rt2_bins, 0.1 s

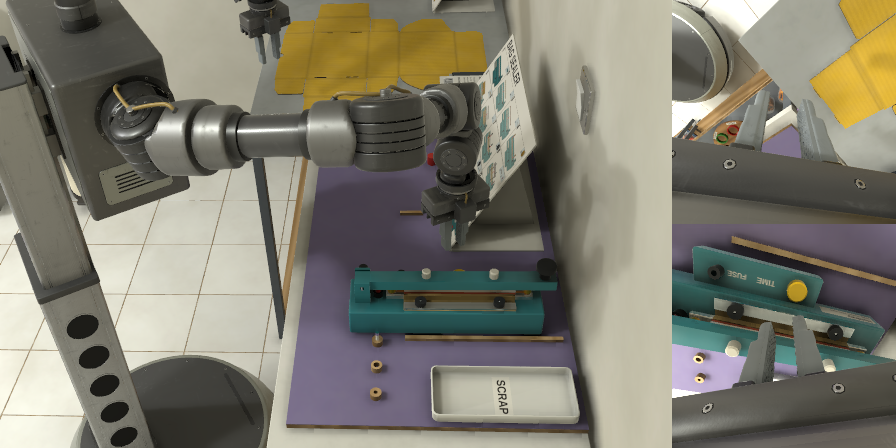R 525 -420 961, 0 1 -100, 100 -9 0, 18. L 510 341 985, 0 0 -100, 99 11 0, 28. Base. Camera -142 -1332 1973, 33 68 -65, 88 -47 -6

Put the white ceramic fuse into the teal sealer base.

0 116 126 131 128 128 166 212 128 128 128 128 128 128 189 128 128 128
